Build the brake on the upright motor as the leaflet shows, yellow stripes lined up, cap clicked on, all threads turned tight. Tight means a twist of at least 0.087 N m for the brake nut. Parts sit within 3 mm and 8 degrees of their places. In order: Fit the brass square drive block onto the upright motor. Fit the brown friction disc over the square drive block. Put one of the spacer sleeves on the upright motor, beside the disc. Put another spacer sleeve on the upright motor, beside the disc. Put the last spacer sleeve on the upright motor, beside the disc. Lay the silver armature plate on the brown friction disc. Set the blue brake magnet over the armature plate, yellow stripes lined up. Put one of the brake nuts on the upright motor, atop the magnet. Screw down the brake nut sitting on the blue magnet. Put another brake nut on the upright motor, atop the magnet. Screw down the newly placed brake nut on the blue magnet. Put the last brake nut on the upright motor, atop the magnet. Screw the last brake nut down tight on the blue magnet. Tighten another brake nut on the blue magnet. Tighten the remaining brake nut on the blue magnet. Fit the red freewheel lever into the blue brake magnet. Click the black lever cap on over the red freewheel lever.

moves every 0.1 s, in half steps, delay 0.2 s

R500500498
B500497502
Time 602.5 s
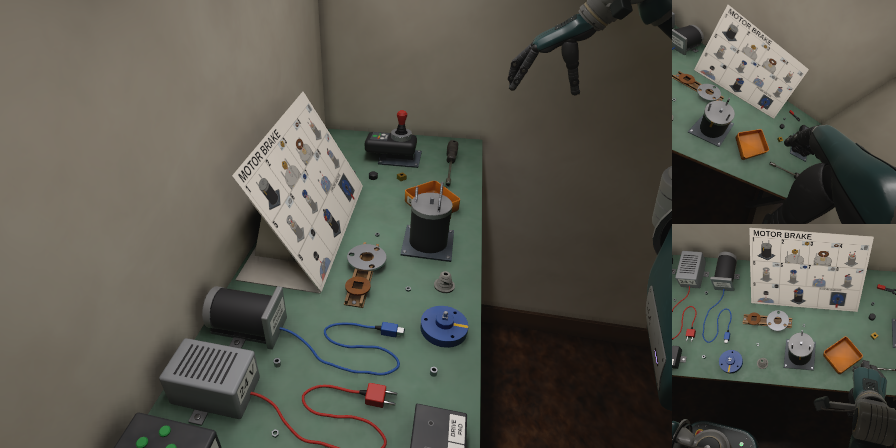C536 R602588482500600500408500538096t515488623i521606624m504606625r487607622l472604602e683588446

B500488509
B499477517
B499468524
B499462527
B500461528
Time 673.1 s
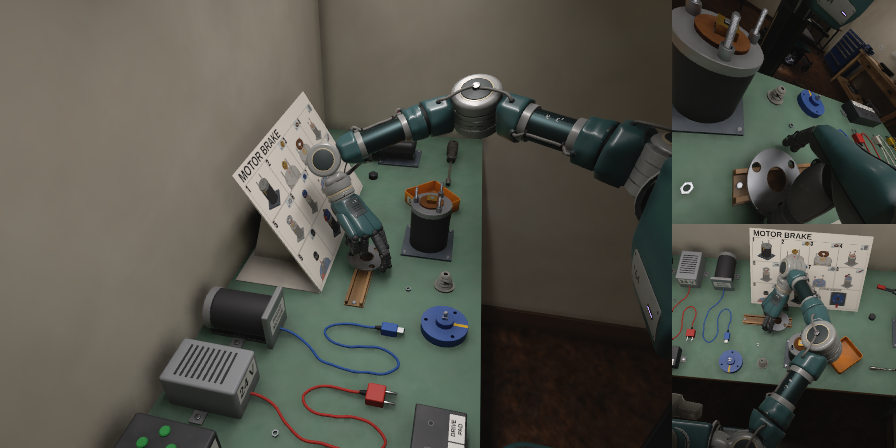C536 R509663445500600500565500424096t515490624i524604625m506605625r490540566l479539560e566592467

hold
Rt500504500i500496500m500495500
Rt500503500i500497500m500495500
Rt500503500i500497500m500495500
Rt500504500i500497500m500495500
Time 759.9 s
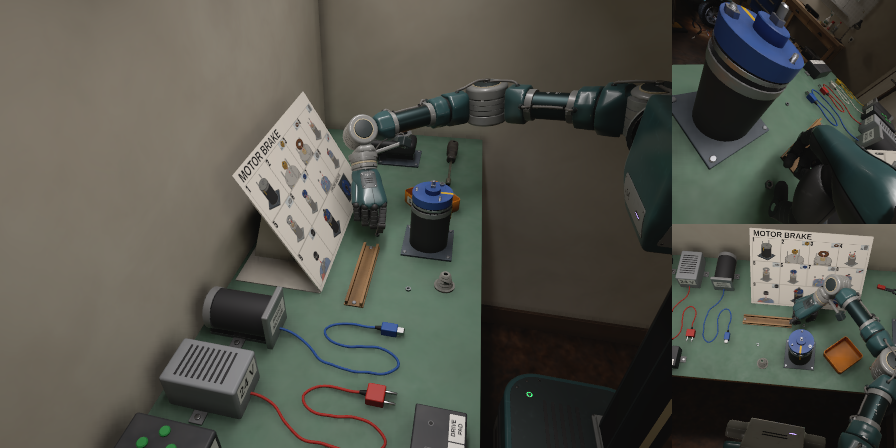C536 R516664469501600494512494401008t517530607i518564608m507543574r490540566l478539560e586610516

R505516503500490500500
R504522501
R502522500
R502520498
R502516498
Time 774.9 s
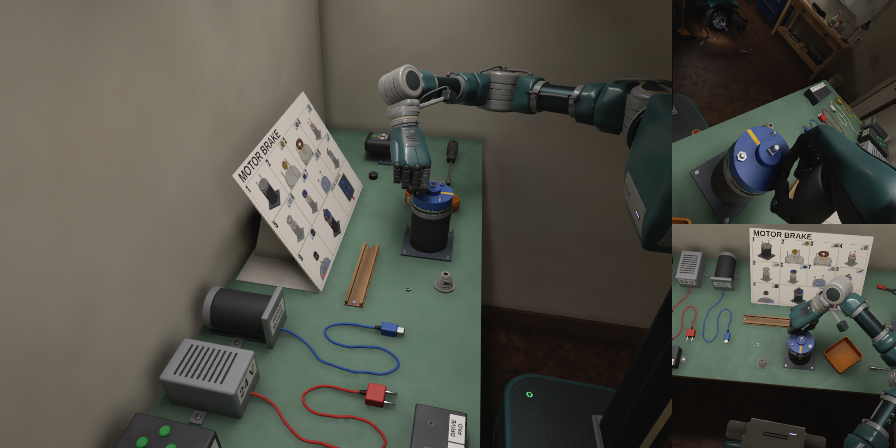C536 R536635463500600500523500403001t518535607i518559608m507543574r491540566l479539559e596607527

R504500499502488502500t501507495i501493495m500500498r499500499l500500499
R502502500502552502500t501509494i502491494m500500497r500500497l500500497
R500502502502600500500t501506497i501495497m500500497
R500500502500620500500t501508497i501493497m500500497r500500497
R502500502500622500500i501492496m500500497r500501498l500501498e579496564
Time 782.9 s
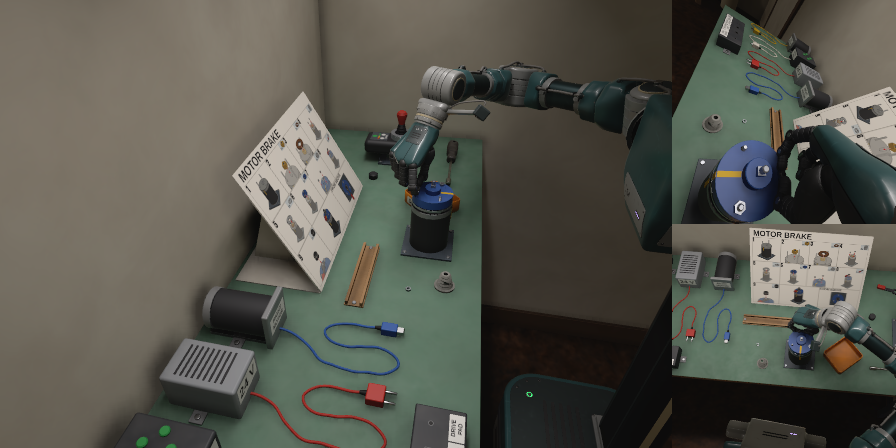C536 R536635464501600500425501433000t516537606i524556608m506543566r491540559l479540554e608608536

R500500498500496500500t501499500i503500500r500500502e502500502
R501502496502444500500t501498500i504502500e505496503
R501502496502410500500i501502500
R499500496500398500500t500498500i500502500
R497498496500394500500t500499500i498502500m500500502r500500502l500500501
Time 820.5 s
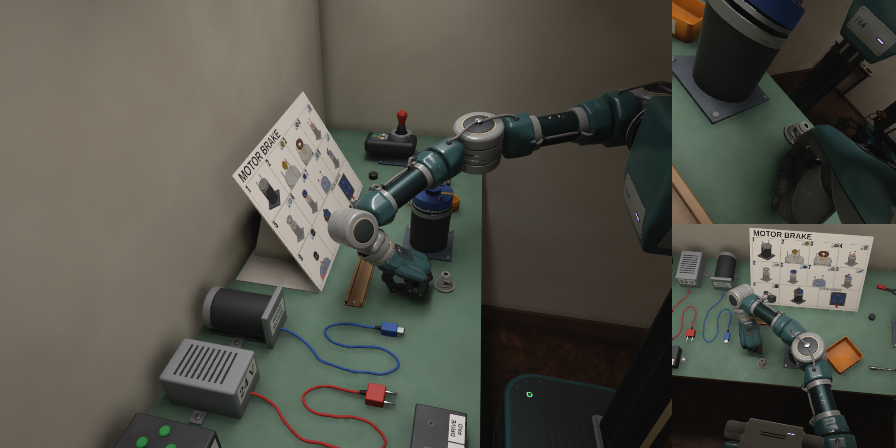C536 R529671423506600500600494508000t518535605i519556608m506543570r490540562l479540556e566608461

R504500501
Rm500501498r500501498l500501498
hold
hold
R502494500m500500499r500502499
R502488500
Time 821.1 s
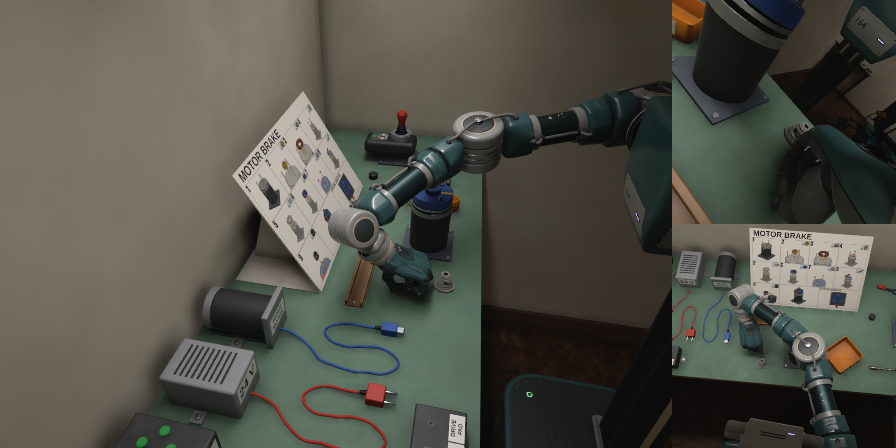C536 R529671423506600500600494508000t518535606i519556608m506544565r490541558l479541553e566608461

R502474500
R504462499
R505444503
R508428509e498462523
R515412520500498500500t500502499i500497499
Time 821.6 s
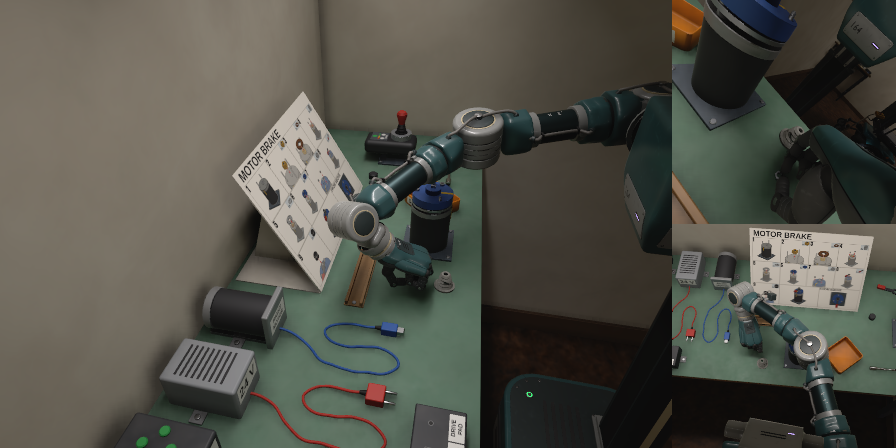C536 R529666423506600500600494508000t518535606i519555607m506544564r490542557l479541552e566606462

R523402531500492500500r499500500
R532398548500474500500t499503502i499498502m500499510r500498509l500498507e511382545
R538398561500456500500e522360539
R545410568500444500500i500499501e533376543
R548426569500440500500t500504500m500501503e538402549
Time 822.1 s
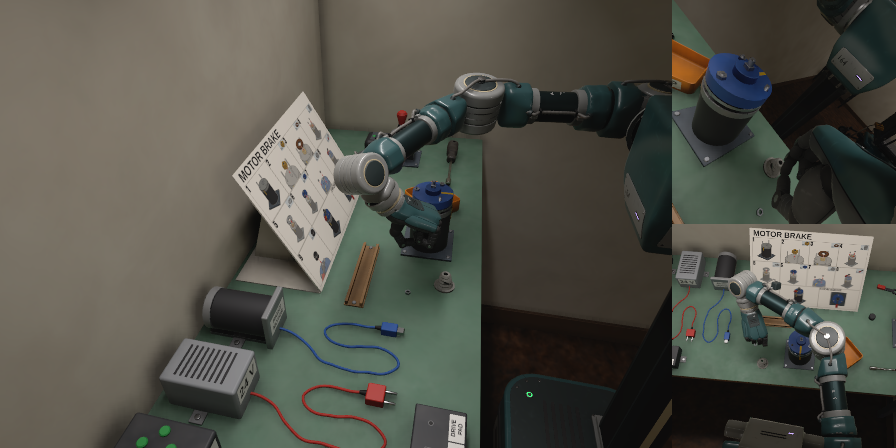C536 R533644430505600500599495517000t518538605i519552606m506543566r490542559l479541553e567588473

R543448564500446500500t501502498i501497498m500501500r499500500e534434551
R524476539500470500500m500500498r500500497l500500498e519470531
R508496511502490500500m500500497r500500497
Rt500502499m500500497r500500497l501500497
Rm500500497r500500497l501501498
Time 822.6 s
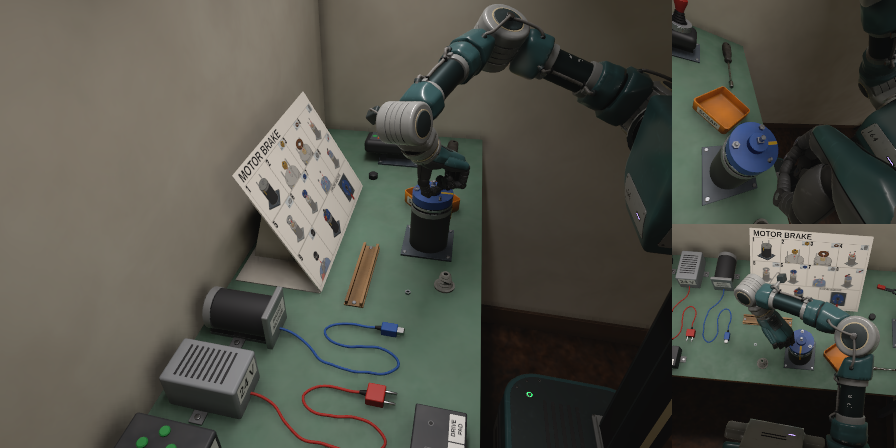C536 R544627445502600501582498557000t518540606i520552608m506543573r490540565l478539559e575564485

R502500498500500500500m500500497r500501498
Rr500501498
R502498498l500500499
R496492486500508500500t500500499i500501500m500500501r500500501l500499500e497494482
R487486472502516500500t500494502i499507500m500500503r500500502l500499502e494492464
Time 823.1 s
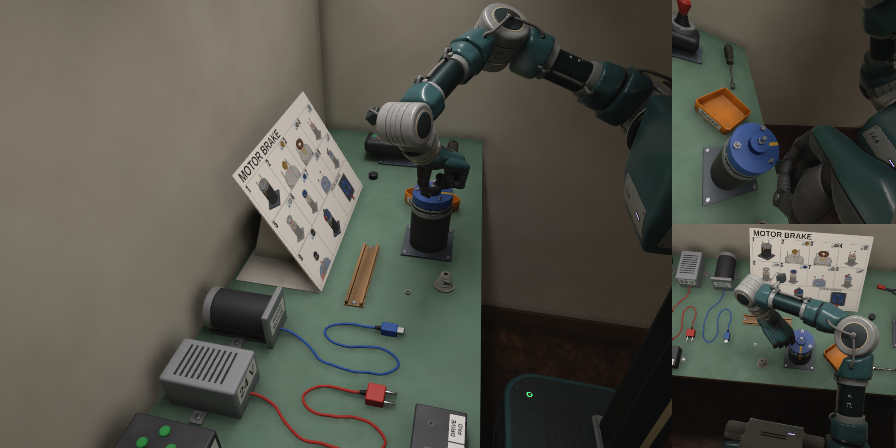C536 R544627445502600502582497557000t518540606i520551608m506543569r490541561l479540556e575564485

R476498451502526500500t500491502i498512500m500500505l500498503e483510446
R468520438500532498500t500491502m500500505r500500502e476532437
R463550431500538498500m500500502r500500502l500500502e468564436
R463570431500540500500t500498499m500500501e467590445
R468584440500536500500r500500502e472600452
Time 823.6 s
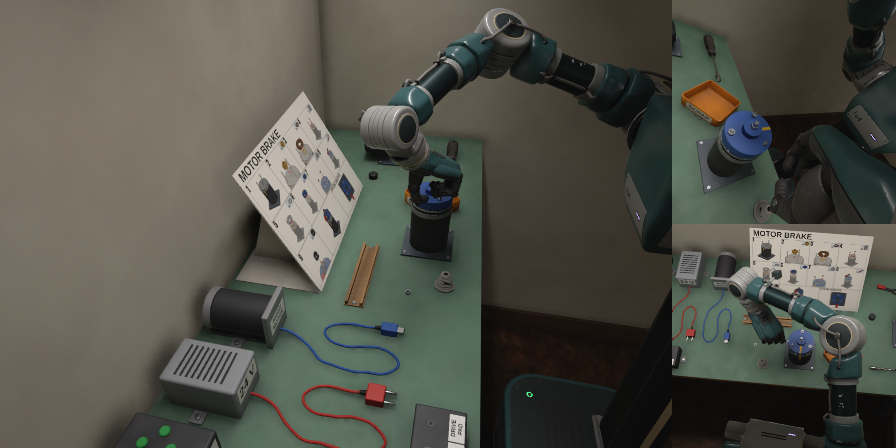C536 R539627437504600502590496543005t518532608i518561608m506543573r490541563l479538558e572566475

R474586451500530500500l500500501e481602458
R482584462498518500500r500499501e488590461
R487578472498508502500e495576466
R493566483
R498558490
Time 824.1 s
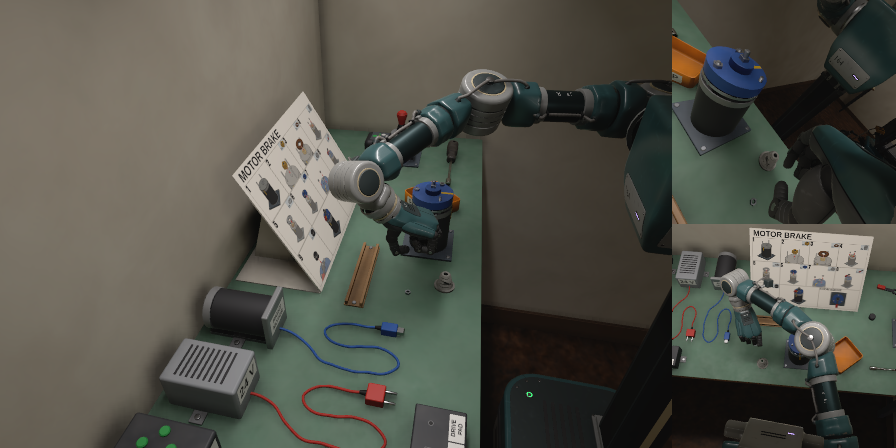C536 R531646423506600501599494516008t517530607i518563608m506543574r490541565l478539559e566590462

R501546496500500500500e502546486
R502536498e502540489
R502520500
hold
hold
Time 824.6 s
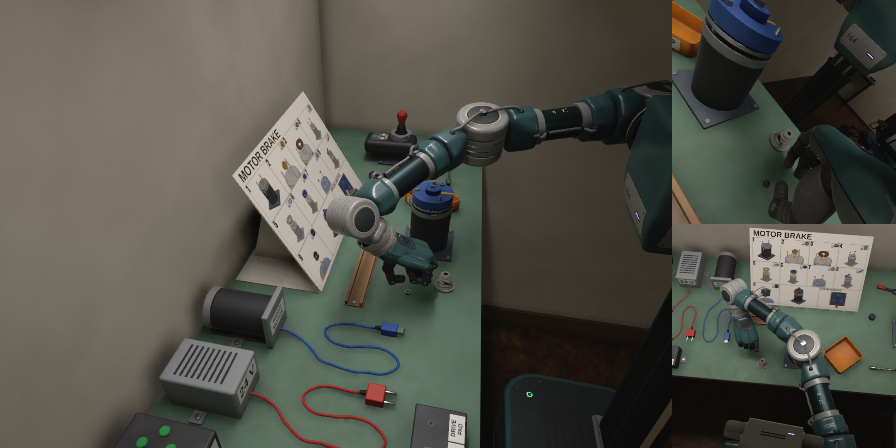C536 R529662420506600500599494514008t517530607i518563608m506543574r490540566l478539560e566603458

hold
hold
R503508504
R501518504500498500500
R501524504
R502522500
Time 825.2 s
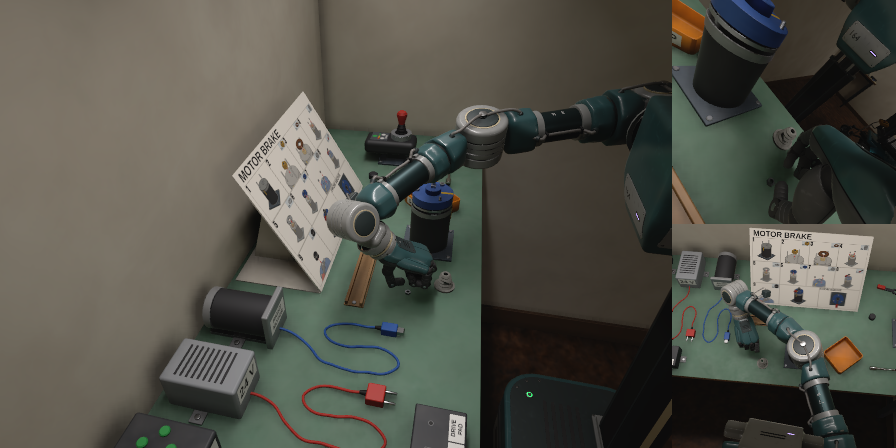C536 R529665420506600501599494514008t517530607i518563608m506543574r490540566l478539560e566603458

R504520499
R504518499e503522493
R502512500e503520493
R502508500t500503500i500497500
R502504500t500505500i501495500
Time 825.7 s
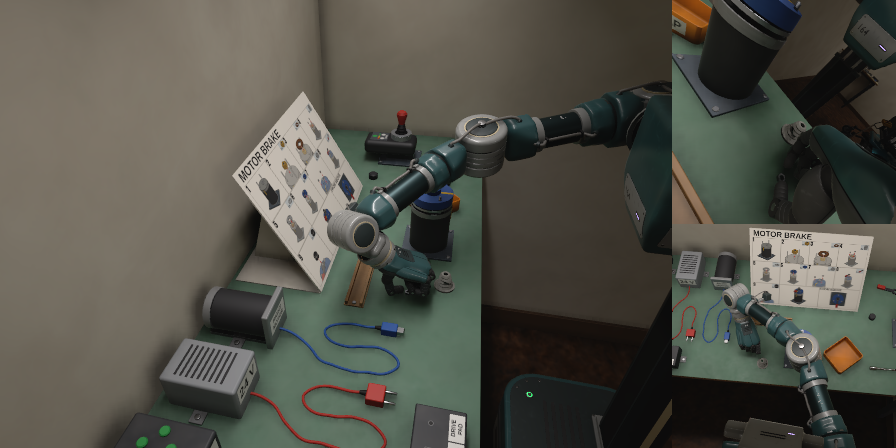C536 R529670421506600501599494515008t517530607i518563608m506543574r490540566l478539560e567607457

hold
Ri501495500
Rt500502500i500495500
Ri500495500
Rt500498499i500499499
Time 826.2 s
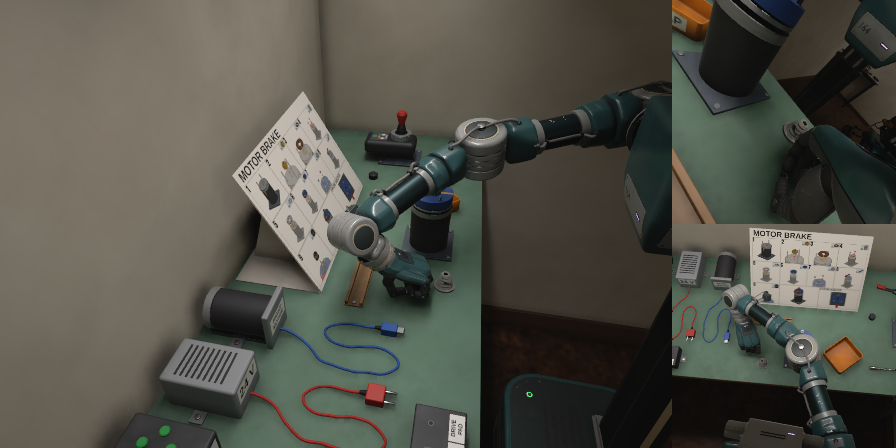C536 R529671421506600501599494515000t518535607i519558608m506543574r490540566l478539560e567609456

Rt500501498i500498498m500500499r500500499l501500499
Rt501502498i501497498m500500497r500500497l501500497
Rt501503498
Ri501496499m500500497r500500497
Rt500504499m500500497r500500497l501501497
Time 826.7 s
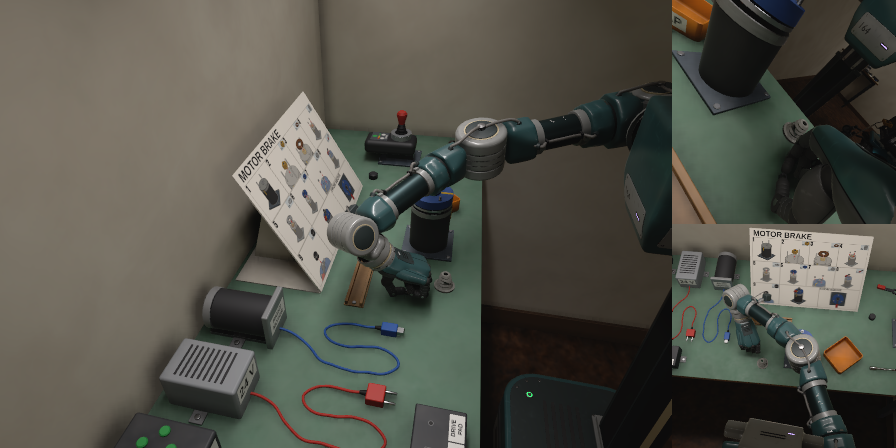C536 R529671421506600501599494515000t518534606i519556607m507543572r490540564l479539558e567609456

Rm500500497
Ri500496498m500500497r500500497
R502494500t500504498m500500497l500500498
R502488500
R504478499m500501498r499501498l500501499
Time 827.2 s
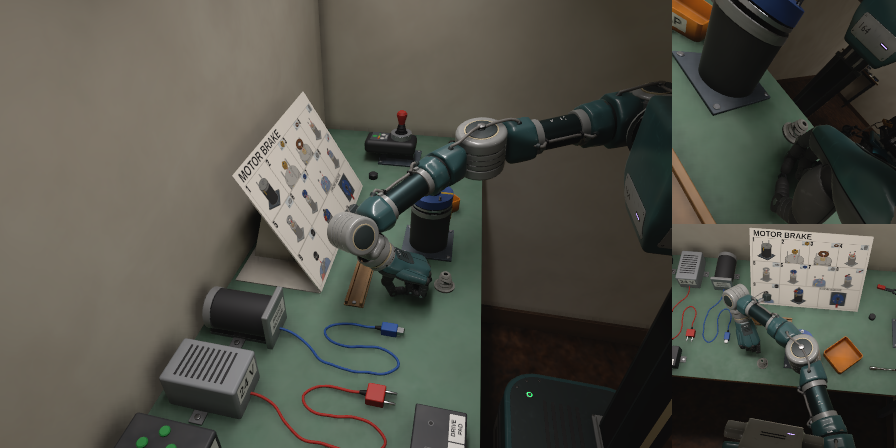C536 R529671421506600501599494515000t518534606i519555608m507543568r491540560l479540554e567609456

R504466501e497474507
R505452503e496464511
R505440507m500501499r500502499l500501499e494450513
R510426515
R518414523502498500500e500428536
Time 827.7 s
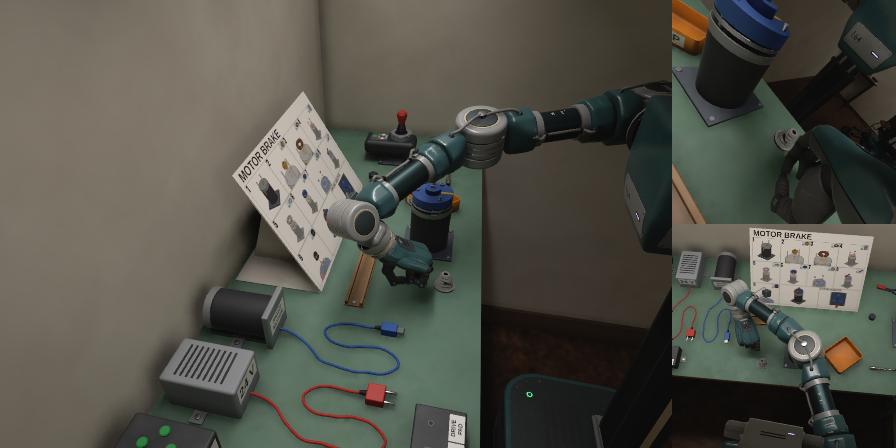C536 R529662421506600501599494515000t518534607i519555608m507544565r490541558l479541553e566604458

R526408538500488500500e506408548
R532406550500474500500e514398548
R538412561500462500500e522400549
R541420566500456500500e528406550
R541434568500454500500e533420553
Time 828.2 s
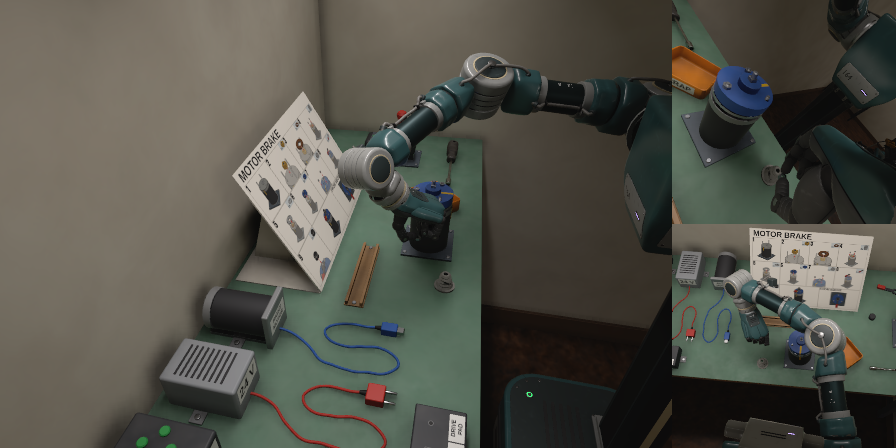C536 R534642428505600501597495524001t518534607i519555608m507545565r490542557l479541552e567582469

R541448566500452500500e533438555
R539466565500456500500e531456556
R535484557500462500500e529472554
R527506542500470500500
R519524527500480500500
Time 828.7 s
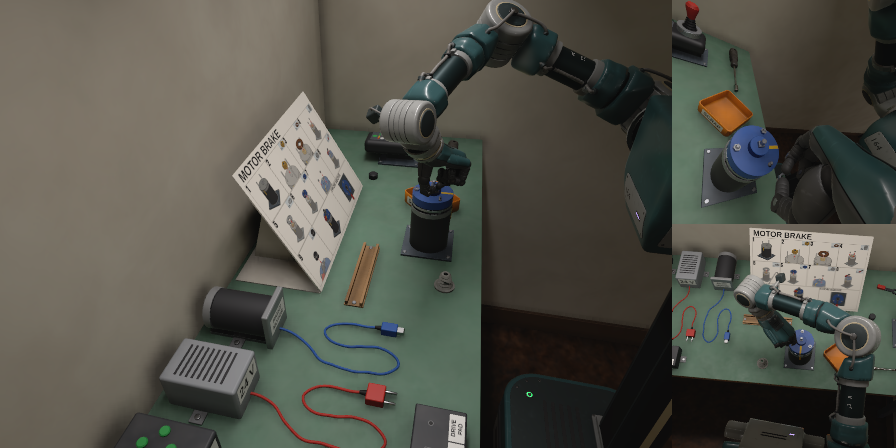C536 R545626447502600502577497563001t518534607i519555608m507545565r490542557l479541552e576562485

R510532511502490500500
R504528501
R503516495
R502506498
R502500498
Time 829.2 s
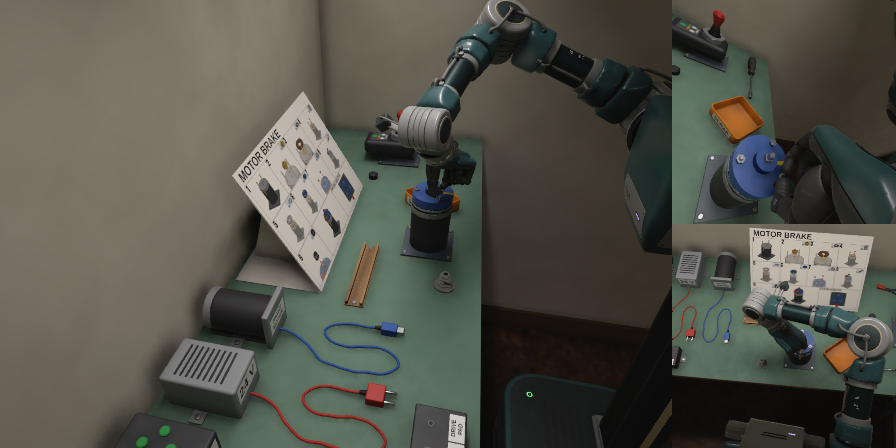C536 R548631453502600503569497573001t518534607i519555608m507545565r490542557l479541552e578563492

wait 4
R499498496
hold
hold
hold
R503500495502500510500
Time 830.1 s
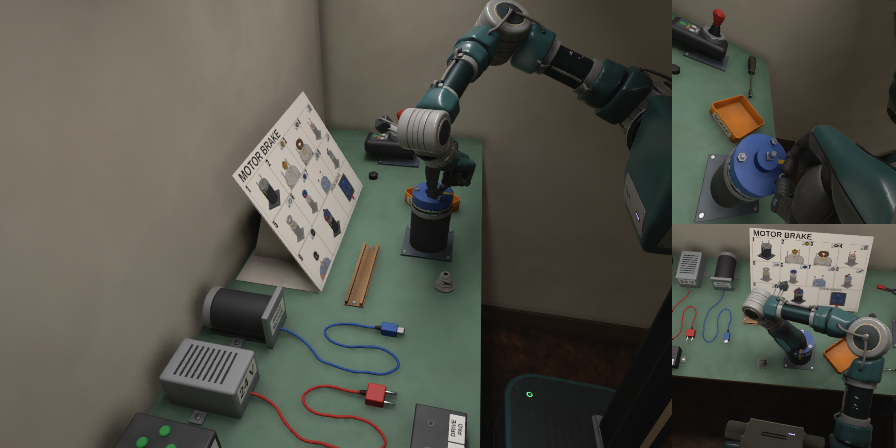C536 R548632453502600503569496573001t518534607i519555608m507545565r490542557l479541552e578563491

R505502493505498517500e508482499
R505500493504498515500
R503500495
R502502498
R500506500
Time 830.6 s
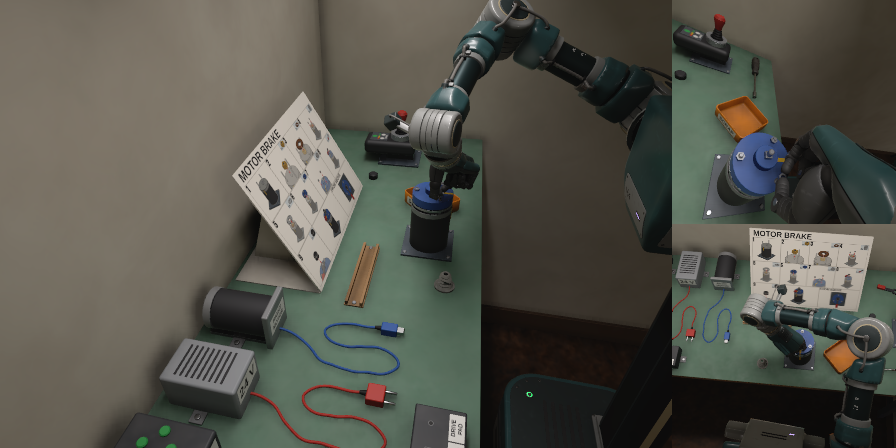C536 R548632452493600505568501573001t518534607i519555608m507545565r490542557l479541552e579561491

R502506498
R502506498
R501506496
R502508498500508500500
R501506496500540500500
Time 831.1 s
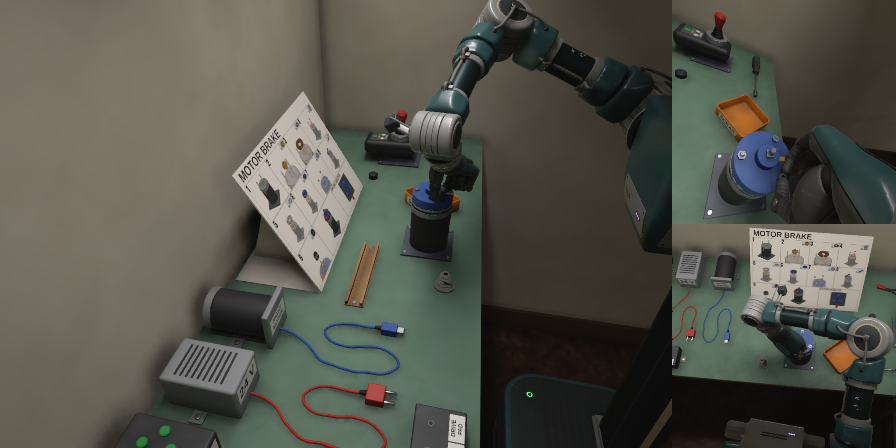C536 R548633452493600505568501573001t518534606i519555608m507545565r490542557l479541552e579562491

R501502496500576500500e495514505
R501502494500594500500
R501502496500600500500e503512522
R499502496500600500500
R499502496500600500500e515508540
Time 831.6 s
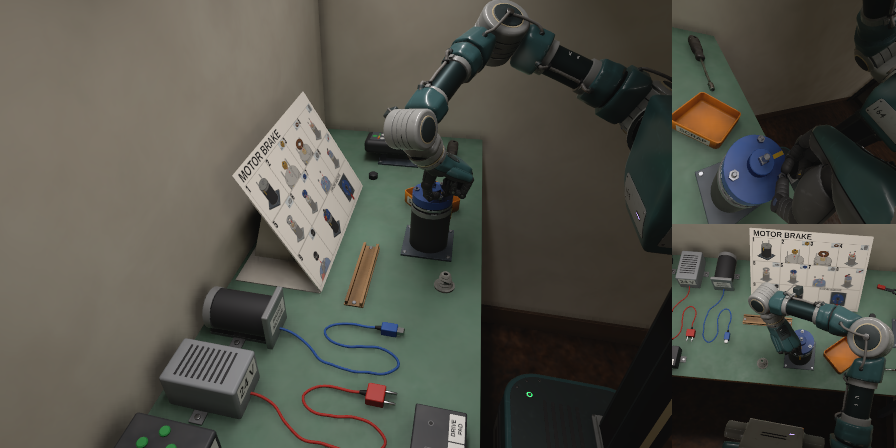C536 R548634451497600508596501528001t518534606i519555608m507545565r490542557l479541552e578564492

R499502496500600500500e522522559
R499502496498592502500t500503499i501497498e524540573
R502504498491556506500t500501500i500499500
R502506498485516508500t500499500i500501500
R502506498489498508500t500498500
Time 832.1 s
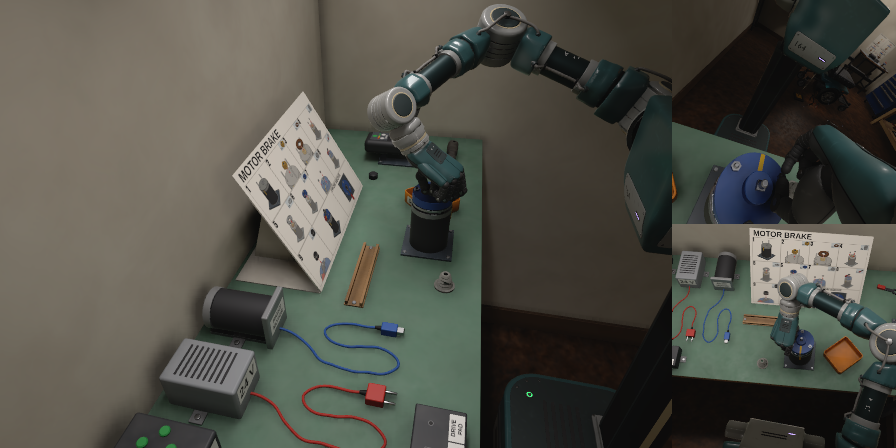C536 R547634451503600508587501451001t518534606i519555608m507545565r490542557l479541552e582569505

R502506498t500497501i500502500
R502504498498498500500t500497501i499503500
Rt500496500i499504500
hold
hold
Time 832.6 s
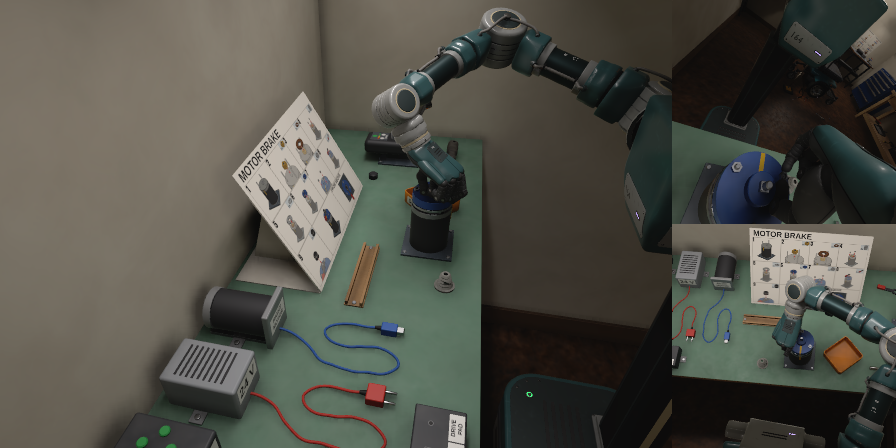C536 R547635451500600500583501445004t518532606i519557608m507545565r490542557l479541552e585572511

hold
R502496500500460500500t500504501m500498510r500498509l500498508
R502494502500420500500e466508453
R502496498500398500500
R504498497502394500500t500501499i500497499m500501502r500500502l501500501e469500444
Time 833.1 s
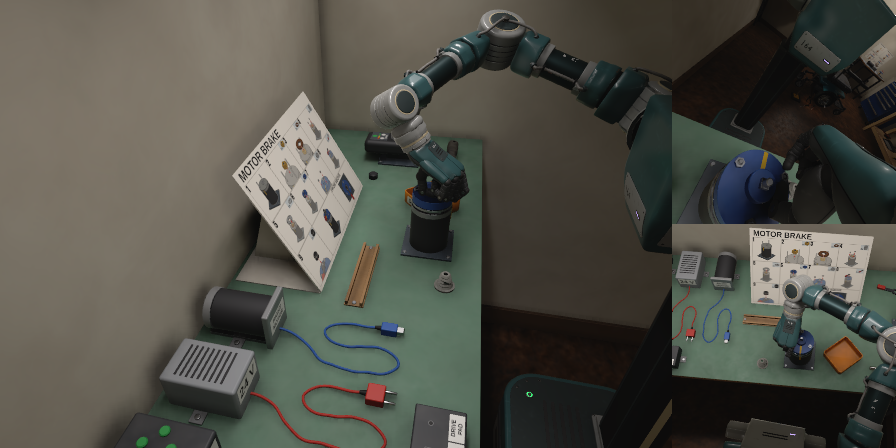C536 R547635451499600500589500454008t517530606i518560608m507544566r490542559l479541553e584572509

R504498499502392500500t500501500i500499500l501500500e476494449
R502498500502392500500t500501499i500498499e483490458
R502500500500394500500t501507497i501493497m500500498r500500498l500500498
R502498500500402500500t500504500i500495500m499500500r499500500l500499500e496492485
R502498500502436500500t500503501i500499501r500500501
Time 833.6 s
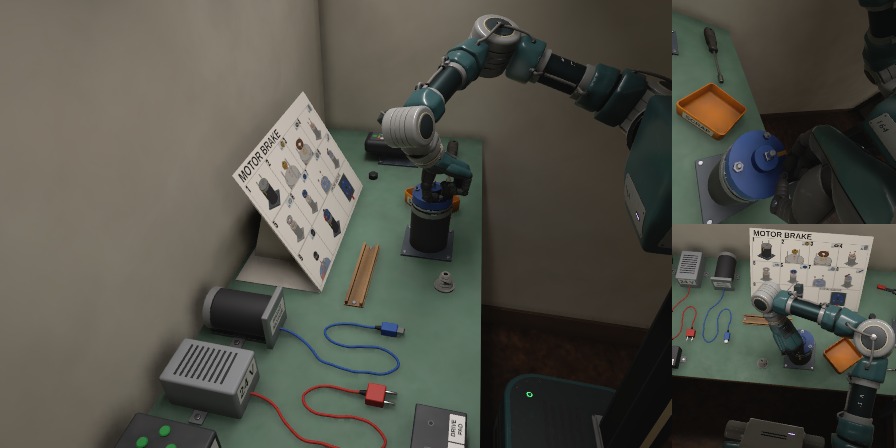C536 R548635452499600499585501553002t517534606i518559607m507544574r490540566l479539559e577572497

R502500498502480500500t500503499i500498499r500500501l500500501
R501502496500536500500t501510494i502492494m500500498r500500498l500501498e498504498
R501502496500582500500t502515489i503486490m500500497r500500497l501500497
R501502496500606500500t502516490r500500497l501500497e503514516
R501500496500610500500t503517490i503484491m500500497r500500497l501501497
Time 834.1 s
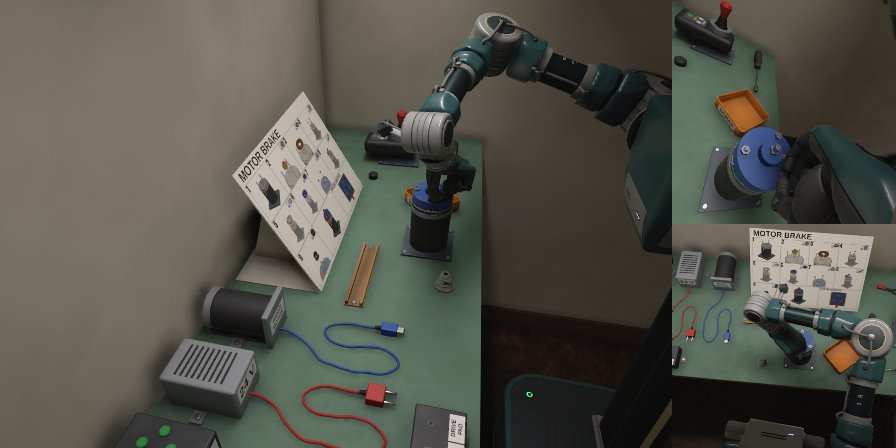C536 R548634452499600499573501569000t517536606i519557607m506544573r490540565l479539558e577571495

R499500496500608500500m500500497r500500497l501500498e516508538
R499502496500608500500m500500497r500500497l500500498
R499502496500606502500m500500497r500500497l500500498e533502557
R499502496500596502500t502513492i503488493
R500502498500564500500t501505498i501496498m500500501r500500501l501500500e529496540
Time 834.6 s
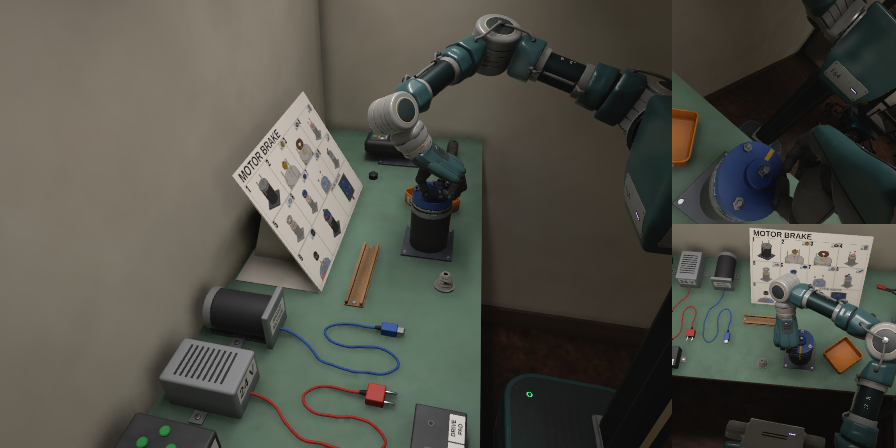C536 R547634451500600500597500478000t518536606i519556607m506544568r490540560l479539554e580573503

R502502498498522500500t500499500i500501500l501500502
R502502498500464500500
R504502497500416500500t500497500i500503500l500500501e466506451
R504502497500394500500t500498500
R504498497500390500500e469498444
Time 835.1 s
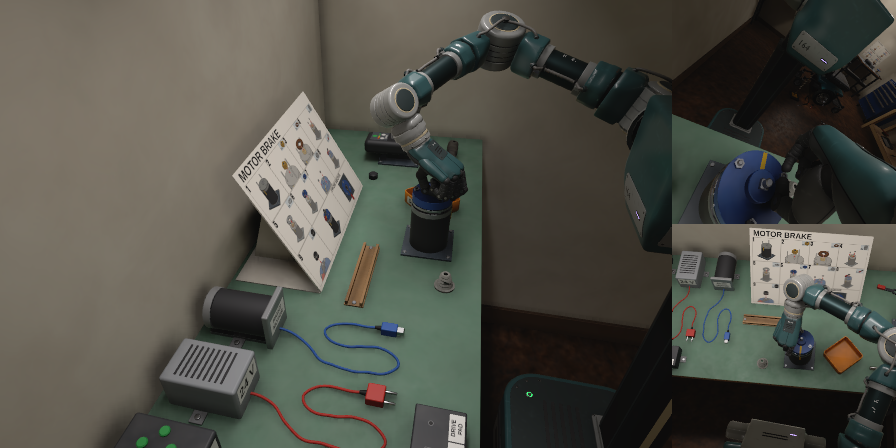C536 R547635452500600500591500460000t518535606i519557607m506544568r490540561l479540555e584573510

R504498499500390500500m500500502r500500501l500500501
R504498499502390500500t500503500i500498500m500500506r500500505l500500505e485488460
R504500499502394500500t500505500i500496500
R502498500502404500500e497486484
R502498500500436500500t500499500i500498500l500500501
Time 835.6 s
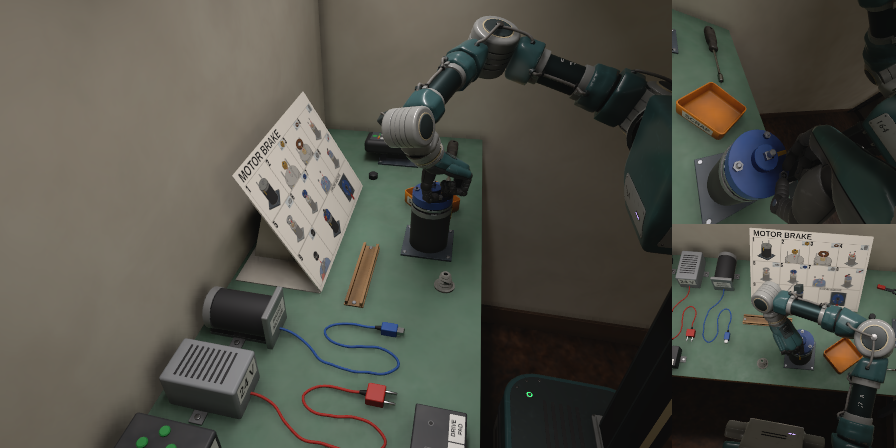C536 R548635452500600499584501554001t518534606i519559607m506543572r490540564l479539558e577572497

R502500500500478500500t500503498i501497498m500500499r500500499l500500499
R502500498500536500500m500500498r500501498l500500498
R499500496500582500500i500497498e499512504
R499500496500604500500t500505497i500496498m500500498r500501498l500500498
R501500496500610500500m500500498r500500498e508510527
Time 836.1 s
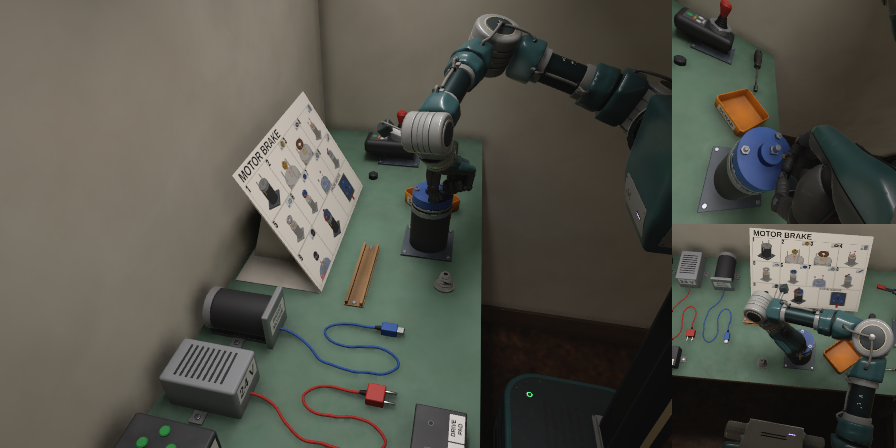C536 R548634452500600499573501568000t517535606i519557607m506543573r490540565l479539559e577571496

R501502496500610500500t501505497i501495498m500500498l500500498
R499502496502608500500t501506497m500500498r499500498e524504547
R499502496500604500500t501507497i501494497m500500498
R499500496500596502500t501505498i501495498r500500499e537498557
R502500498500564500500t500502499i500498499m500500501r501500500
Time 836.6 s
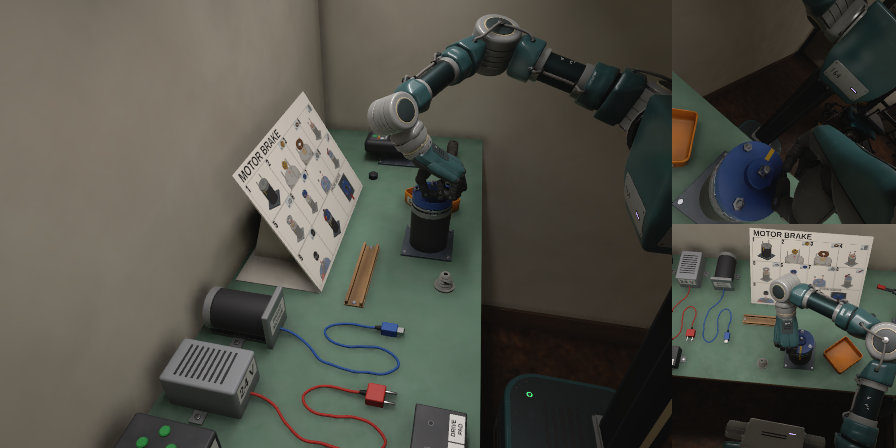C536 R547634451500600500597500478000t517536606i519557607m506544570r490541562l478540556e580573504

R502500498500522500500t500499500i500501500r501500501
R502502498500464500500t500498500l500500501e482504477
R504502497500416502500i500502500
R503500495500394500500i500501500e462504439
R504498497500390500500
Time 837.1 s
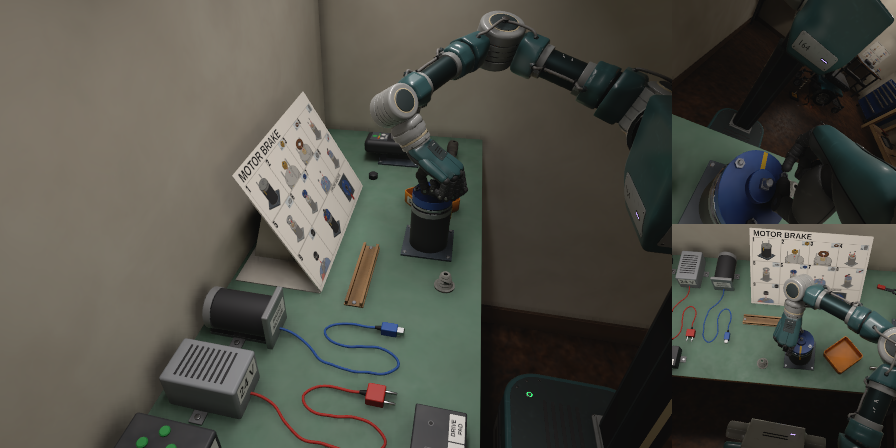C536 R547635452500600500588500452000t517535606i519557607m506543570r491541562l478539556e584573510

R504498501502390500500e476492449
R504498501502390500500t500502501i500498501m500500504r499499504l501500503
R502498500502394500500t500504501i500496501e492488473
R502500500502404500500i500495500
R502498500502436500500t500500499i500499499
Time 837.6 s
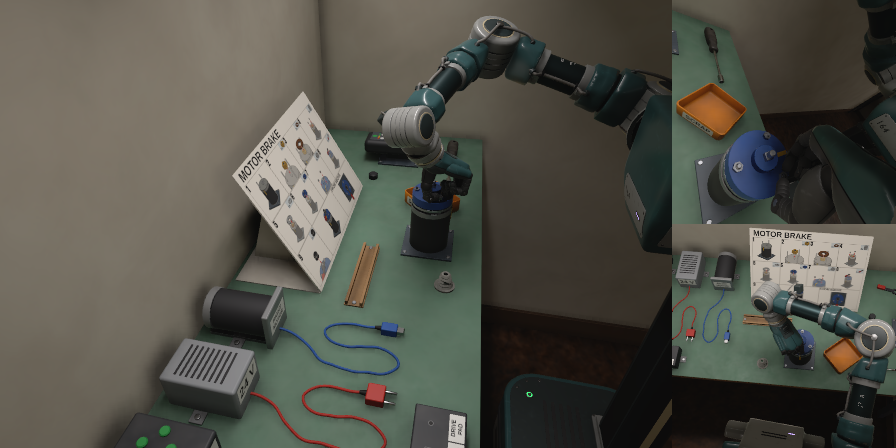C536 R548635452500600499584501554001t517535606i519558608m506543572r490540564l479539558e577572497

R502500498500478500500t501506496i501494496m500500499r500501498l500500499
R502502498500536500500t501510493i502491493m500500497r500500497l500500497e498504498
R501500496500584500500t501509495i501492495
R499500496500606500500t502510495i502491495m500500497r500500497e503512516
R499500496500608500500m500500497r500500497l500500498
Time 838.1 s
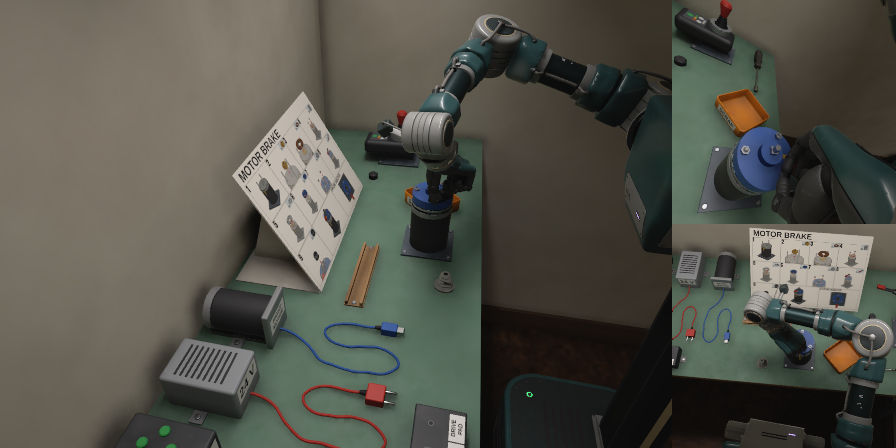C536 R548635452500600500573501569000t517535606i519556607m506543572r490540564l479540558e577571496

R499500496500608500500t502511495i502490495m500500497l501501498e516508538
R499500496500610500500t502512494m500500497r500501498l501501498
R499502496500608502500t502512493i501489494m500500497r500501498l500501498e533498555
R499502496500596502500t501509495i501491495m500500498
R500502498500560500500t501503499i501497499m500500501r500499500l500499500
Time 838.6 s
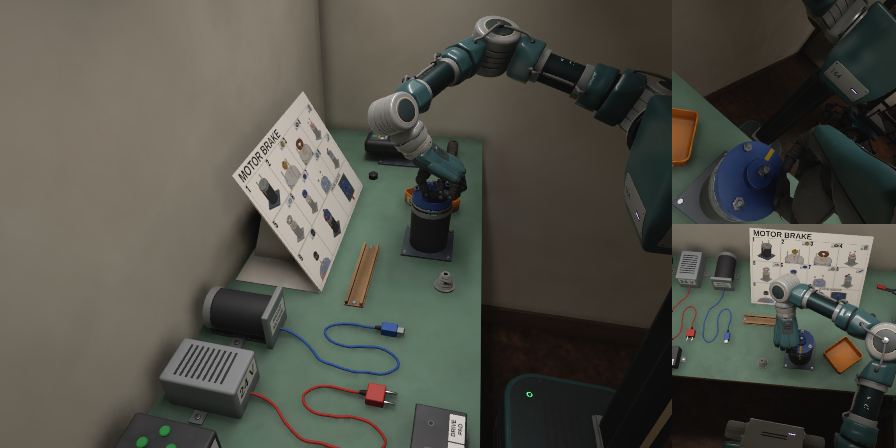C536 R547634451500600500598500478000t517536606i519556608m506544568r490540561l479540555e580574504

Rt500499500i501500500r500499501l500500501
Ri500501500
R502502498t500497500i500503500r500500501l500500501
Rt500496501i500503500
Rt500497500i500503500
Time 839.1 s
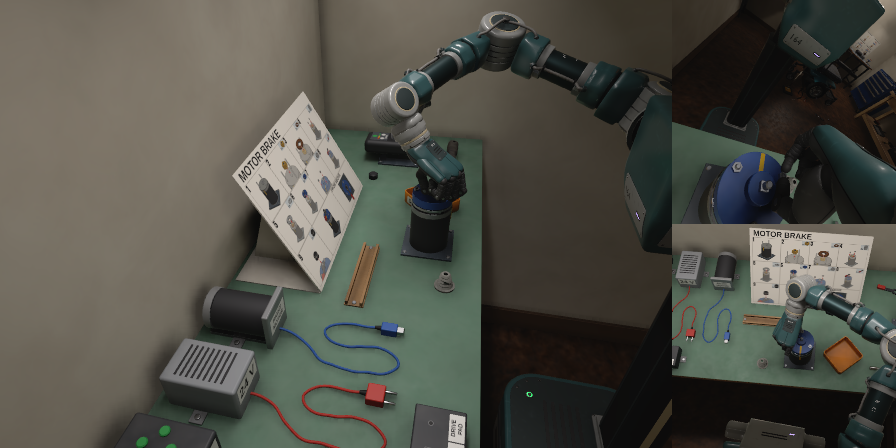C536 R547635451500600500584500445000t517535606i519557608m506544568r490540561l478541555e585574511

R502498498500494502500t500499500i500501500
R504498497500460500500t500501500e481498473
R504498497500422500500i500499500
R501500496500400500500t500501500m500500501l501500500e462504441
R502500498500394500500t500501500i499501500m500500503r500500502l501500502e469498444
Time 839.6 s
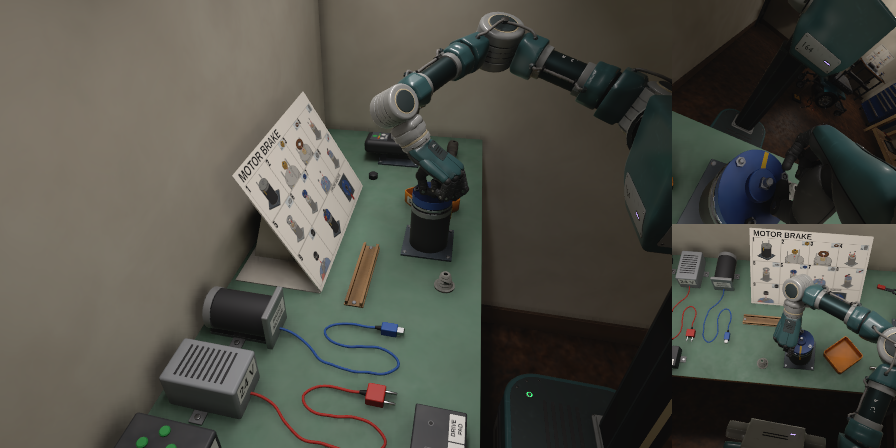C536 R547635452500600500592500462004t517532607i519560608m506544568r490540561l478540555e584573510

R504498499502392500500m500500504l500500502
R504498499502392500500t501503500i500497500m500500505r500501505l500499504e486492464
R504498499502394500500t501505500i501495500
R502498500502404500500e497486484
R502500500500438500500t500499500i500499500
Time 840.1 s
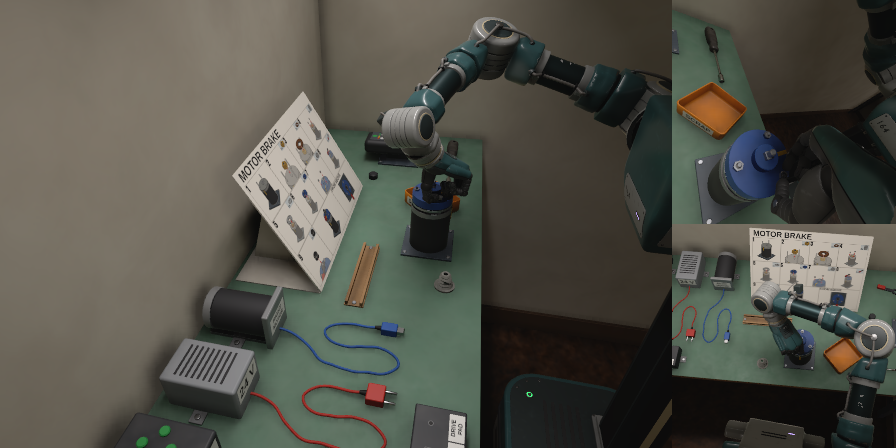C536 R548635452500600499584501554001t517534607i518559608m507543573r490540565l478540558e577573497

R502500500500480500500t500502497i500496497m500500499r500500499l500500499
R502500498500536500500t500503497m500500498r500500498l500500498
R501500496500582500500t500504498m500500497r500500497e499512504
R499500494500604500500t501505498l501500498
R499500494500608500500t501505498i501496499m500500498r500500498e510508527
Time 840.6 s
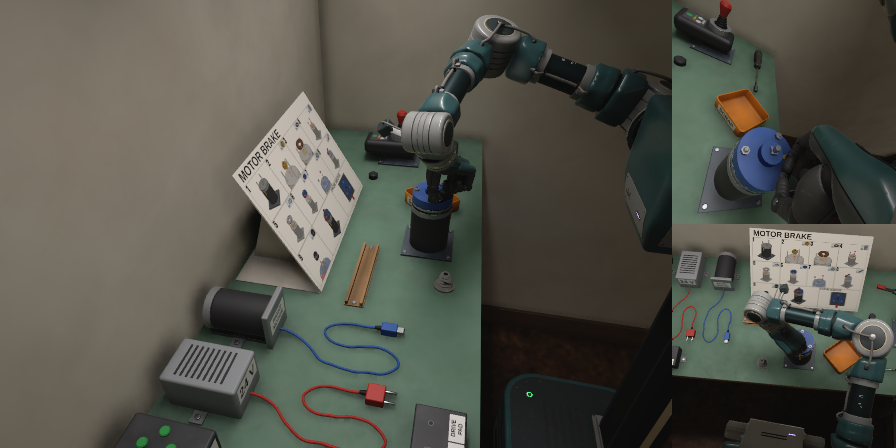C536 R548635452500600499573501568000t517535606i519556607m507543573r490541565l478539558e576572496

R499502496500610500500t501505497i501495498m500500498r500500498l501501498
R499502496500608500500t501506497i501494498e524506549
R499502496500606500500i501494497m500500498r500501498
R500500498500596502500t501505498i501495498m500500499e538498559
R500502498500564500500t500502499i500498499m500500501r500500501
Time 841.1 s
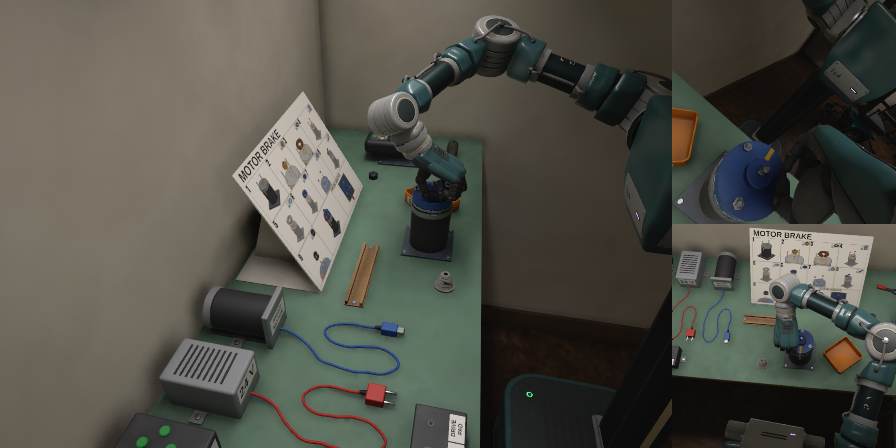C536 R547634451500600500598500478000t517536606i519556607m507544570r490541562l479540556e580574504

R502502498500522500500t500499500i500501500m500500501
R502502498500464500500t500498500e484504478
R504502497498416502500i500502500
R503500495500394500500e462502439
R504498499500390500500
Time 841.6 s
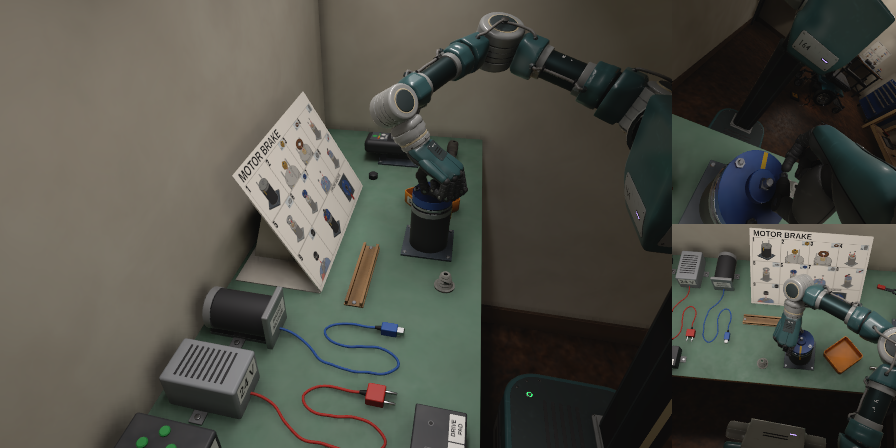C536 R547635452500600500592500460001t517535606i519557607m507544570r491541562l479540556e584574510

R504498499500390500500e478490451
R504498501502392500500t501502500i500498500m500500505r499499504l500499504
R502498500502394500500t500504501i500496501e491488471
R502498500502404500500
R502498498502436500500t500499500i499500500
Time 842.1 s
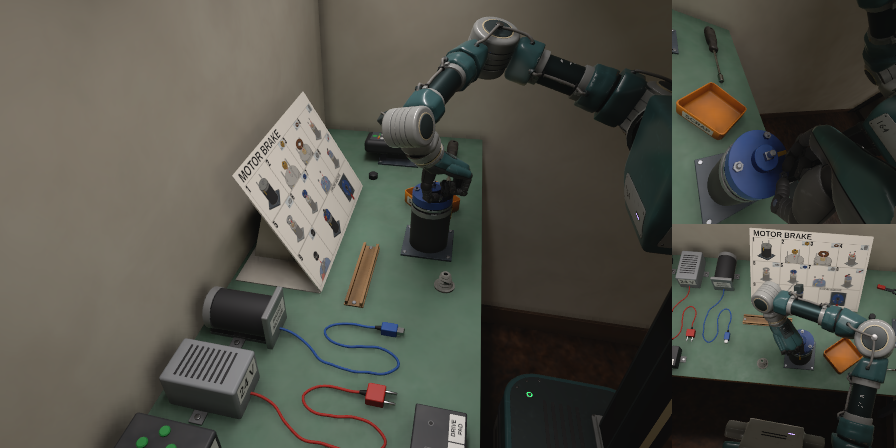C536 R548635452500600499584501553001t518535606i519558607m507543572r490540564l479539558e577573497

R502500498500478500500t500506496i501494496m500500498r500501499l500500499
R502502498500536500500t501508494i502492494m500500497r500500497l500500497e498504500
R501502496500584500500t501506496i502494496
R501502496500606500500t501508496i501493496m500500497r500500497e503514516
R499500496500608500500m500500497r500500497l501501498
